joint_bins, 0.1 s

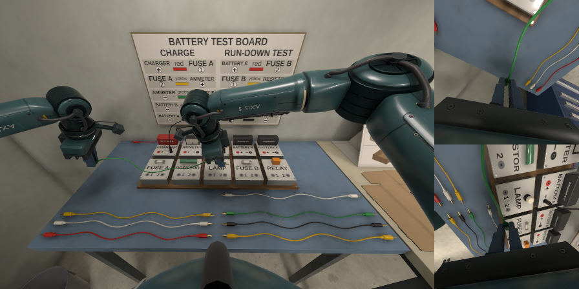R joints 108 6 -105 92 -85 91 -11, 449 -12 144, 18 -26 -95, 98 8 17, 11. L joints 106 67 -103 106 -100 97 -41, 448 402 144, 7 31 -95, -97 -19 -13, 10. Torso joints 352. Base. Head 0 38. Camera 116 0 472, 79 0 -62, 0 -100 0

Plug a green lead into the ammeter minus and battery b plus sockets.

130 140 133 132 129 123 130 1 129 126 135 126 137 125 135 1 128 128 128 128 128 128
